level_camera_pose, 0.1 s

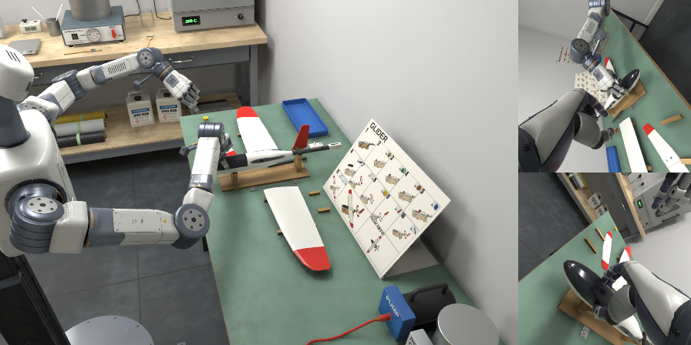R -126 897 1200, 33 94 9, -28 1 96, 44, tips 16 18 124, 24 78 125, 7 76 125, -10 43 56, -22 42 51. L -235 762 1344, 54 81 21, -45 7 89, 13, tips 15 -28 124, 15 -67 125, 6 -44 74, -10 -40 66, -21 -39 60. Base. Camera 1000, 0 62 78, 100 1 0
R469724550533594509472501596044t500500500i500500500m500500500r500500500l500500500 L441690586554581521455507589013t500500500i500500500m500500500r500500500l500500500 B500500500

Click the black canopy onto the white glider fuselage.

R469724550533594509472501596029t500516497i500494499m500489497l501499501
